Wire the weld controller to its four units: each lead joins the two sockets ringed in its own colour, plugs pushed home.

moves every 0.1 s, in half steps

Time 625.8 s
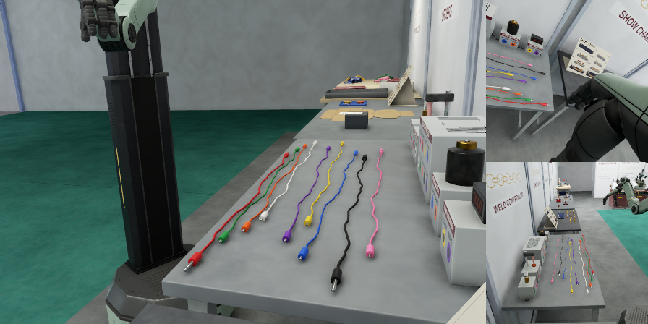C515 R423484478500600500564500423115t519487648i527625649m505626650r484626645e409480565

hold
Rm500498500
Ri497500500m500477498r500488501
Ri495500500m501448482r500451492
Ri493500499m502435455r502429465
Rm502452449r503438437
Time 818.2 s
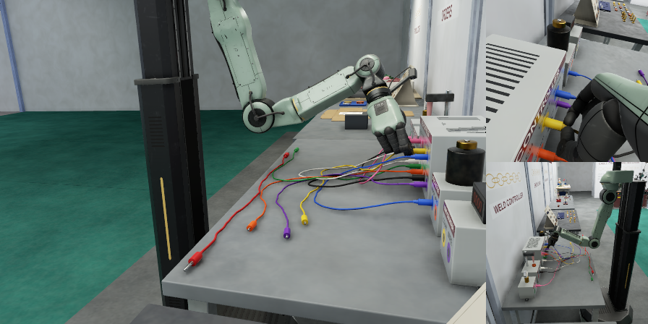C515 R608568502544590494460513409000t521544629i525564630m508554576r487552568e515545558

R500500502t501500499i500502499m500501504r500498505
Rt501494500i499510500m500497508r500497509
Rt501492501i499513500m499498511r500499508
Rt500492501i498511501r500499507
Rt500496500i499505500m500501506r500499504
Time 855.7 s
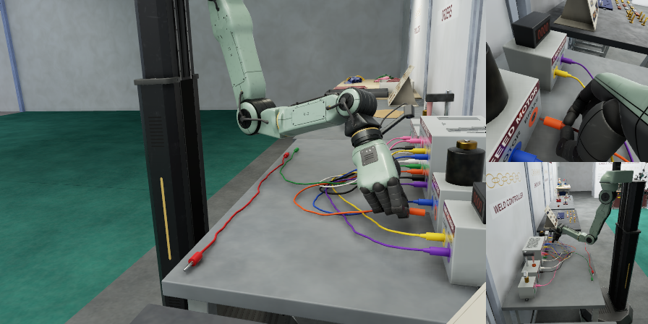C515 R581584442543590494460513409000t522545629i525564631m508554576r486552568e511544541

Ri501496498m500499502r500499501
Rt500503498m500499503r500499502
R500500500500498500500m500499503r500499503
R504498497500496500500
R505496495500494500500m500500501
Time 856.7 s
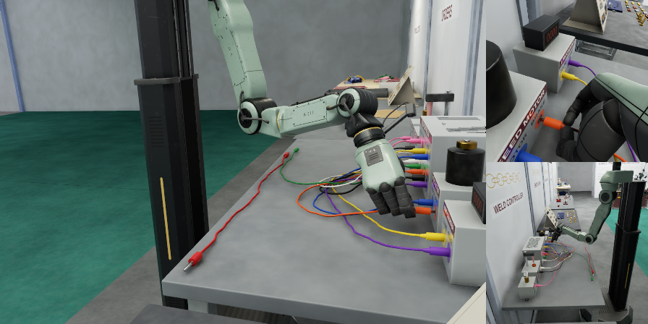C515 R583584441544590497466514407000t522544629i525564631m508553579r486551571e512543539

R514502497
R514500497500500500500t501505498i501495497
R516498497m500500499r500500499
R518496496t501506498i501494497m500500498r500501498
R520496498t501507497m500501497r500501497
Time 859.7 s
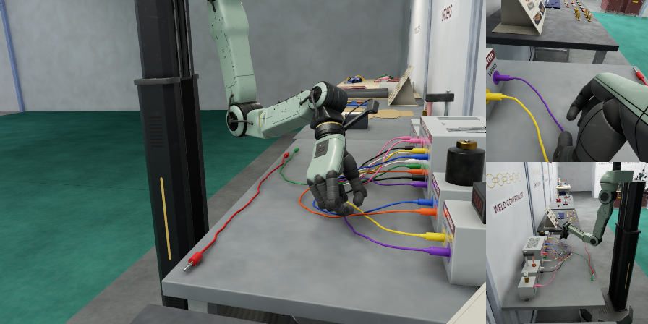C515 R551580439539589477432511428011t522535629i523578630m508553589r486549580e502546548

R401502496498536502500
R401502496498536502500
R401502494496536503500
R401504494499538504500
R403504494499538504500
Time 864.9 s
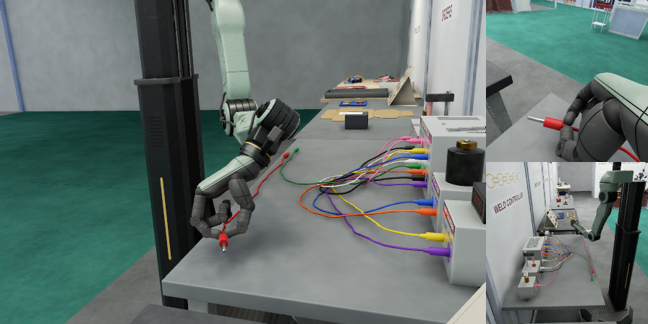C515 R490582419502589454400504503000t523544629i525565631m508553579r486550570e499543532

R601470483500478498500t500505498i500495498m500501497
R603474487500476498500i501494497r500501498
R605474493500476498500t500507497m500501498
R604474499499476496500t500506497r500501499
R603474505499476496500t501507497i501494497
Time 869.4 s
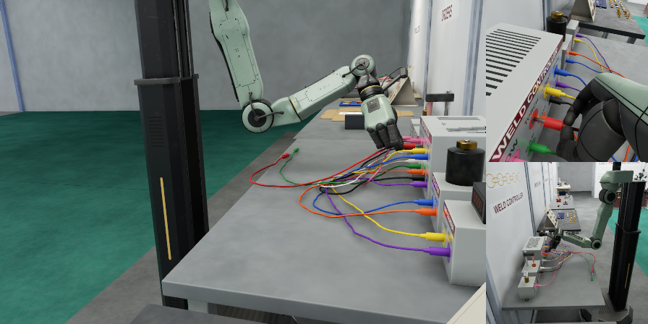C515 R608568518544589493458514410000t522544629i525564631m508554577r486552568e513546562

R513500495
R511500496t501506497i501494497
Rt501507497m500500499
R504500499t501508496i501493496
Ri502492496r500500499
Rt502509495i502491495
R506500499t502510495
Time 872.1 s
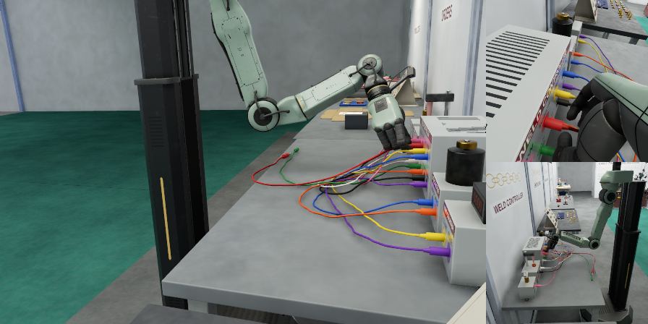C515 R613568516544589493458514410013t522534629i523578630m508552588r486548579e517545561

R491490504
R480480512500498500500t500502500
R466478532498492502500
R454482553495486503500
R446492573493480504500
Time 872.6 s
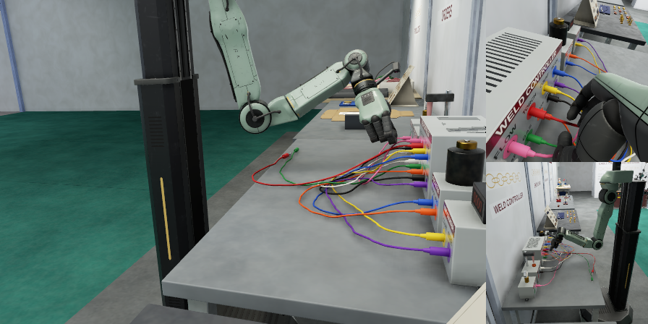C515 R604564525543590494465511407011t522535629i523578630m508553589r487548580e511547563

R444504585491474506500
R445510589489474506500
R445512591491474506500
R445512591491474506500
R445510589491474504500
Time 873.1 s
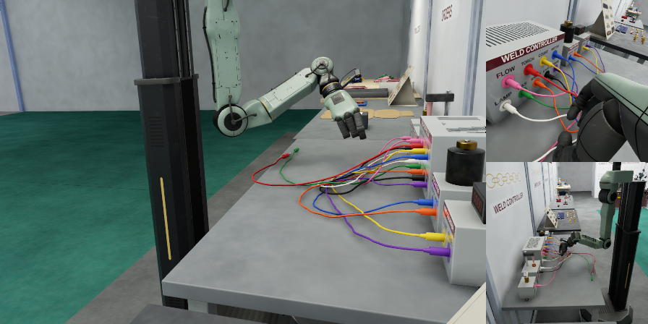C515 R589566550540591495488499401011t522535629i523578630m508553589r487548580e490548564

R445508587491476504500
R444506583493476504500
R445508577495476503500
R445510571495476503500
R442512565496476503500
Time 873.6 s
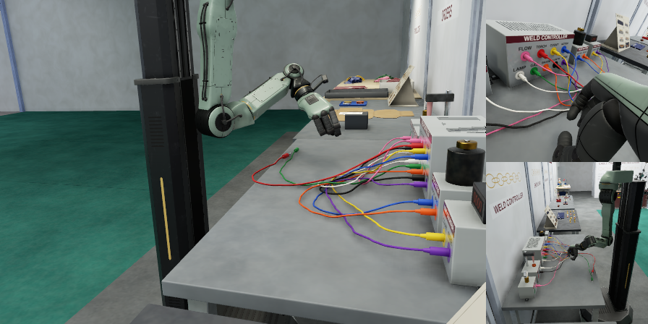C515 R573568571539592496510491401011t522535629i523578630m508553589r487548580e479547556

R439514560498474500500
R436518554500472500500
R436520544504470499500
R436522536506470499500
R436522528506470499500
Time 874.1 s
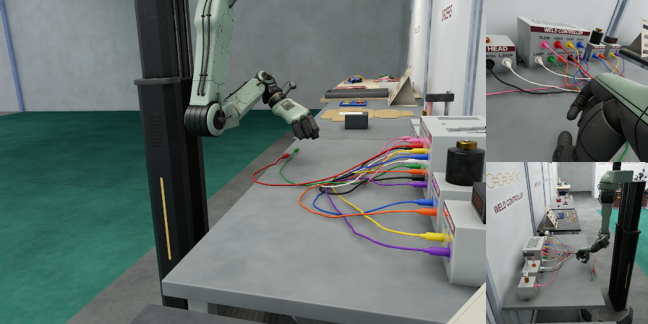C515 R556573584541591507536491407011t522535629i523578630m508553589r487548580e473543538

R439524521508470500500
R440522517510472500500
R445520511509474502500
R451518508507474503500
R452516506507476503500
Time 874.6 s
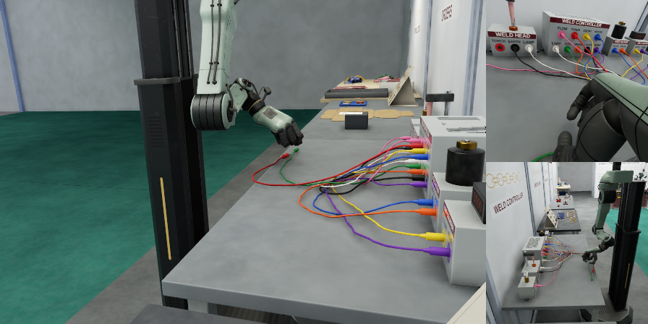C515 R541578588538590522558496418011t522535629i523578630m508553589r487548580e480535516

R456516505507478503500
R460516504507478503500
R464518503507480505500
R468518505505482505500
R477522507505484503500
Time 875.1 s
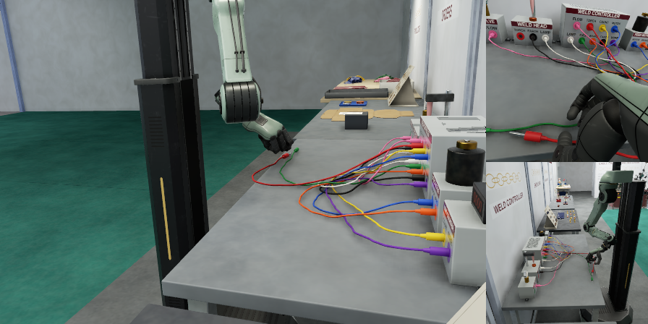C515 R531582590530589534572502430011t522535629i523578630m508553589r487548580e499528504

R487520507502488502500
R495510505
hold
hold
hold
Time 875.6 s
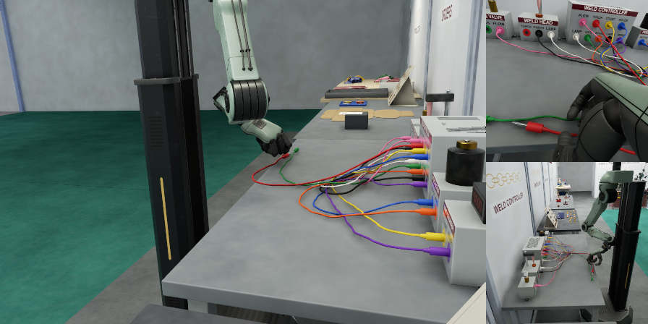C515 R529584591529589535574503433011t522535629i523578630m508553589r487548580e503527504

R511504514500506502500
R523510530500512502500
R525520534500512500500
R522532528502510500500
R513534516502508500500
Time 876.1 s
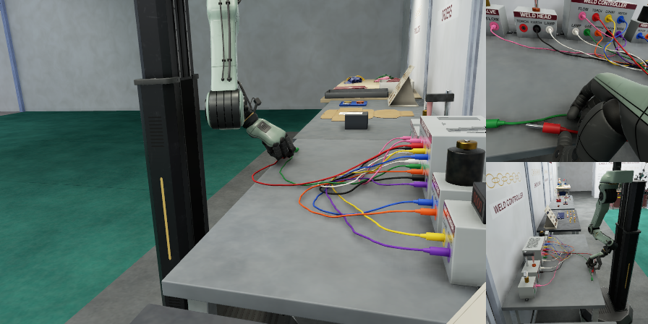C515 R535590597531589533568504427011t522535629i523578630m508553589r487548580e489534512

R505526505
R500514500500500500500
hold
hold
Rt500503498i500497499m500500499r500500499
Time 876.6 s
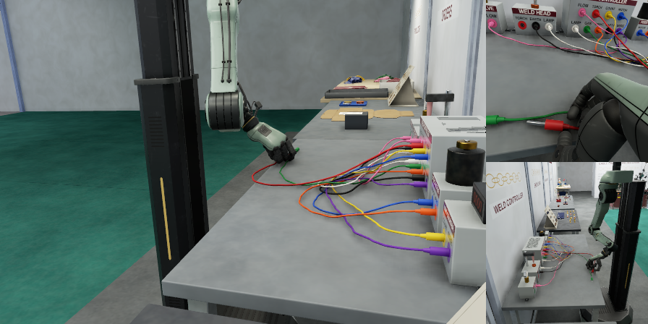C515 R535592597532589533567504426011t522535629i523578630m508553589r487548580e489534513

Rt501506497i501494498m500500496r500500496
Rt501508496i501492497
Rt500506498m500500496r500500496
R500502500t500504499i501495499m500500496r500500497
Rt499495503i499502503m500500505r500500504
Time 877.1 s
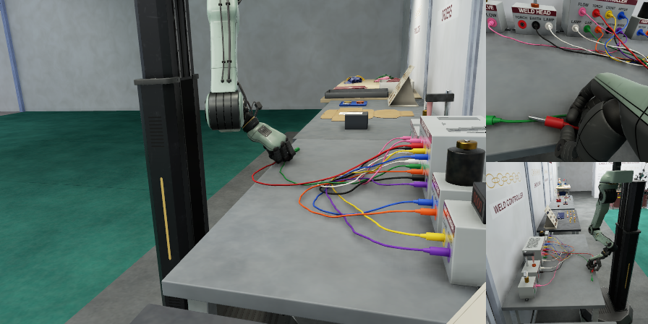C515 R535593597531589533567504426000t523544626i525570627m508553583r487549574e489534513

Rt499498503i499500504
Rt499500503i499499503
Rt500504501i500497502
R500502500t500505501i500496501
Rt500505500i501496500
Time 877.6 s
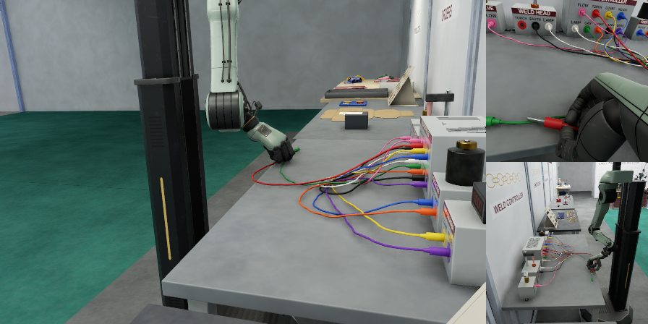C515 R535592597531589533567504426000t522545629i524568631m508552590r487549579e489534513

Ri501495500
Rt500501499i500498499
Rt500504497i500495497m500500497r500500498
Rt501508496i502492496m500499496r500500496
Rt501509496i502491496
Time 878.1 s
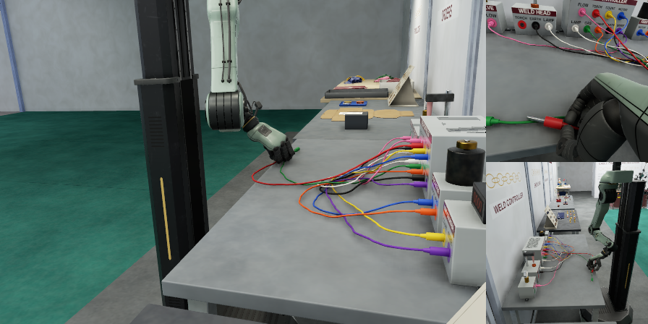C515 R535592597531589533567504426000t523546628i525566630m508552587r487549577e489534513

R500492500m500500496r500500496
R502480502m500500496r500500497
R513468501500506500500t500506497i500494497m500500496r500500497
R525458501500512500500t500504498i500496498m500500496r500501497
R539464500500518500500m500500496r500501497
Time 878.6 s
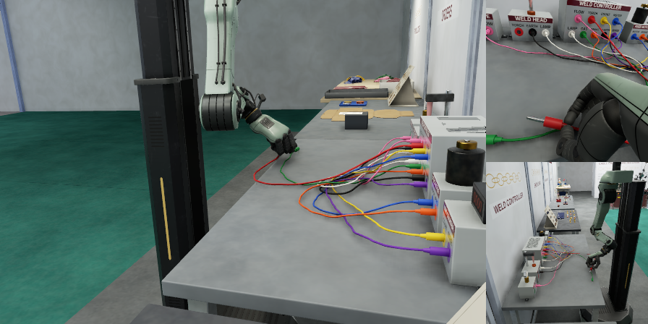C515 R539585597533589531563504422000t522545629i525566631m508552581r486549572e485535515

R549476502502522500500m500500496r500501497
R556484503502524500500t501505498m500501497r500501497
R564486501500526500500t501506497i501494497m500501498
R574488501500530500500t501507497m500501498r500501498
R582488501500532500500t501508496i501493496m500501498r500501499
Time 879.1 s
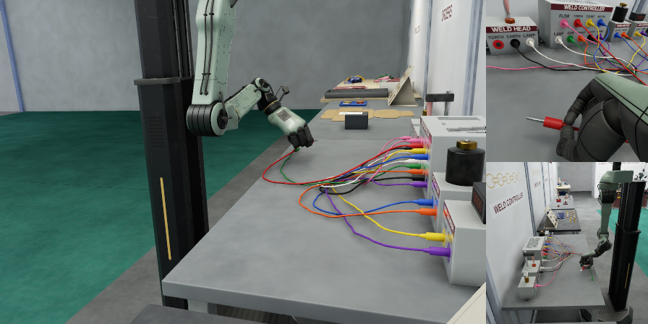C515 R557581597539589523541506409000t522546629i525565631m508553577r486551568e475542534

R592486501502534500500t501509496i502492496
R602486499502538500500t501509495
R608488498502538500500
R610492500502538502500i501491495
R608498500502538502500
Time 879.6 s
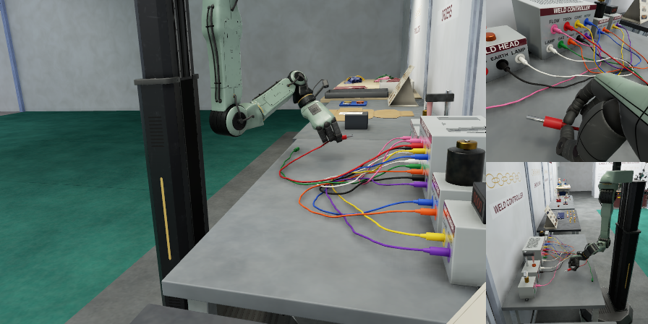C515 R586578596543589512508509401000t522546629i525565631m508554576r486551568e489548563

R608502498502538500500
R606506498502538500500
R602510499504538501500
R598512500504538501500
R591514497504534501500
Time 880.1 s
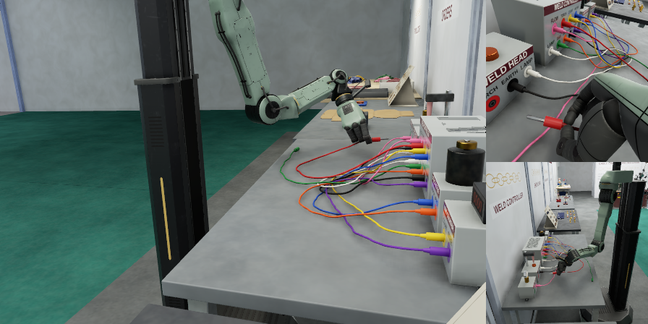C515 R614581595544590499472512405000t522546629i525565631m508554576r486551568e518543581

R584516493504528499500
R569516490504518499500
R549512490502510500500
R529506494
R512502498
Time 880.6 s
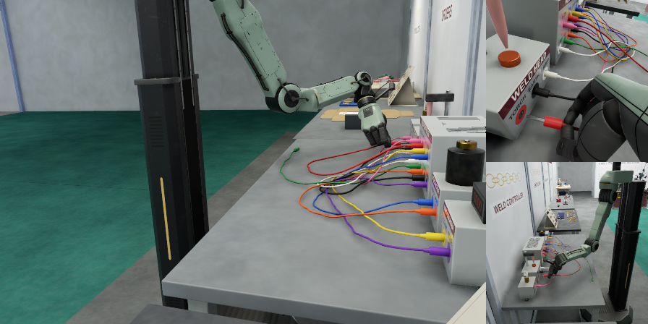C515 R629584592543590495460514409000t522546629i525565631m508554576r486551568e535536587

Rt501508496i501493496
Rt501505498i501495498r500501499
Rt501504498i501496498r500501500
R500502500500502500500m500500501
R504504501500506500500r500499501
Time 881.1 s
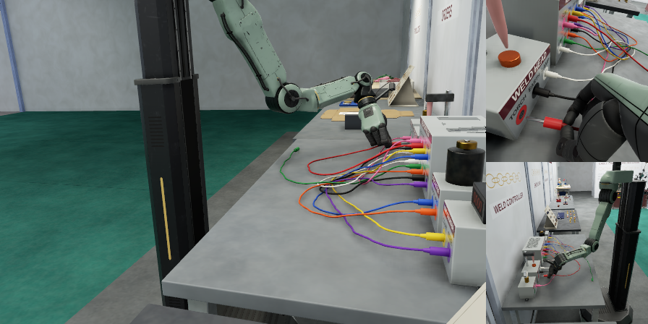C515 R629584592543590494460514410000t522545629i525565631m508554576r486552568e536536587

R506506501502508500500
R508506500502508500500
R510506498500508500500
R511502496
R513498495
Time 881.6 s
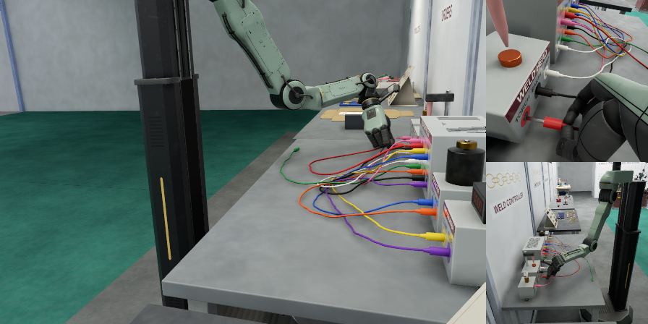C515 R631586592543590492454514412000t522545629i525565631m508554576r486551568e540533588

R513496495
R511496496
R511496496
R512498498
R512500498
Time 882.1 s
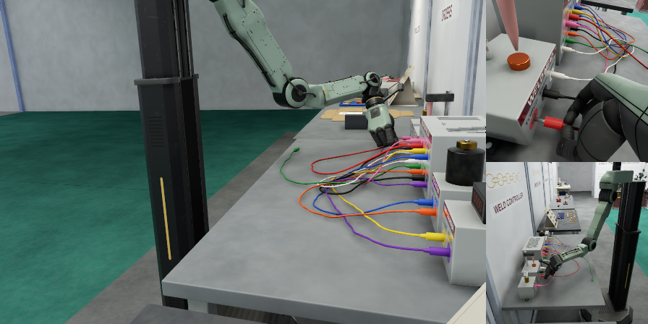C515 R634585591543590492454514412000t522545629i525566631m508554576r486551568e542532588

R511500496t501506497i501495497
R509498496i501494497
Rt501507497i501493497
R506500499t501508496i501492496m500500499r500501499
Rt501509496
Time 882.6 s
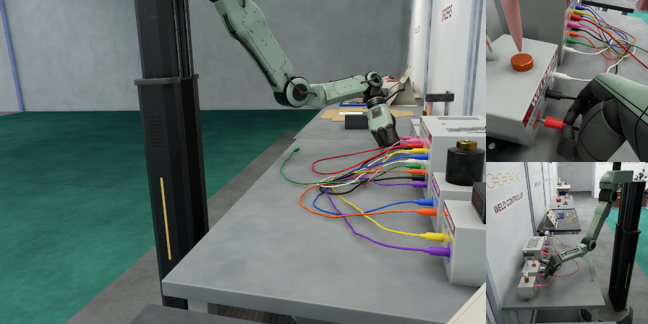C515 R635585590543590492454514412000t522546629i525565631m508554576r486552568e543531588

Ri502491495
R505500497
R513500495
R519500494
R523500491
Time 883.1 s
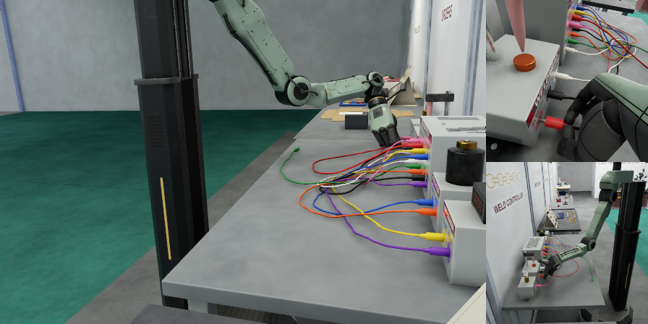C515 R636585590543590492454514412000t521546628i525566630m508554576r486552567e544530589

R527498490
R532498489
R527502490
hold
R515500495
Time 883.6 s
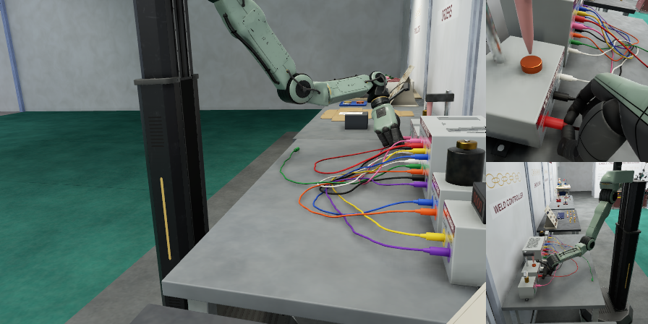C515 R639585589543590492454514412000t521546628i525566630m508554576r486552567e546529589

R509500496
R507500496
R507500496
hold
hold
R504500497t502508496i501493496m500500501r500499501
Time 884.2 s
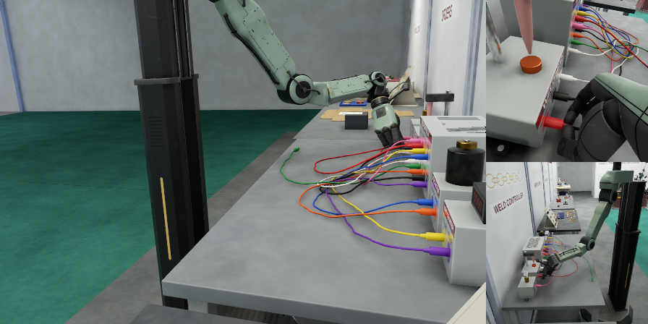C515 R639585589543590492454514412000t521546628i525566630m508554576r486552567e546529589

R500500500t502501498i500500498m500499505r500498505
Rt501492501i499508500m500501509r500497508
Rt501489500i498512500m500499512r500499507
R500500500t500489501i498512501r500499507
Rt501492501i499506501m499499505r500499505
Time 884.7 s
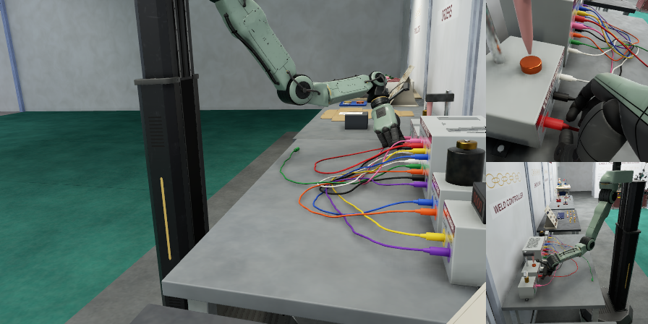C515 R639585589543590492454514412009t522537628i523577630m508553588r486549576e546529588

Rt500498500r500499504
Rm500500501
hold
R498500502i500499500
hold
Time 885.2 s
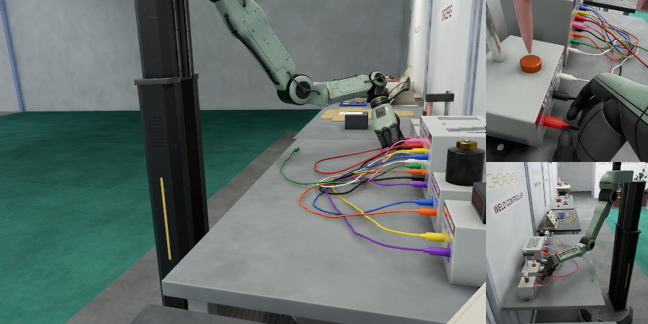C515 R638585590543590492454514412011t522535628i523578631m508552589r487548580e546529589

hold
hold
R490488502i500499499
R477478505500496500500t501503499i501496498m500500499r500500499
R457474511498486500500t500501500i500499500m499500500r501500500
R440480515498478498500t500503499i500497499m500500498r500500499
